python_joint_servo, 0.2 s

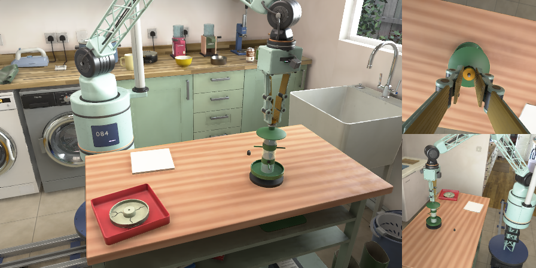R joints -39 42 77 0 61 36, 729 572 264, 0 0 -100, 6 -100 0, 25. Torso joints 164. Camera 1646 1 703, -85 28 -44, 31 95 0
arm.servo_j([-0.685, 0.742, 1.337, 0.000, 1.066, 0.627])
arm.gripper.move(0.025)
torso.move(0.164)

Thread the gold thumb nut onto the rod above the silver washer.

arm.servo_j([-0.685, 0.741, 1.337, 0.001, 1.065, 1.005])
arm.gripper.move(0.000)
